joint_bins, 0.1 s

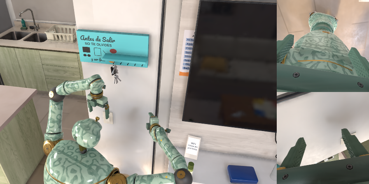R joints 138 65 -113 124 -111 26 124, 525 -153 387, 70 65 -28, -25 -14 -96, 72. L joints 159 17 -89 83 -89 145 -159, 280 56 522, 0 0 -100, 0 -100 0, 110. Torso joints 325. Camera -525 -694 1404, 71 43 -56, 52 -85 1

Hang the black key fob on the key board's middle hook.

127 130 127 127 130 140 134 169 128 128 128 128 128 128 128 255 128
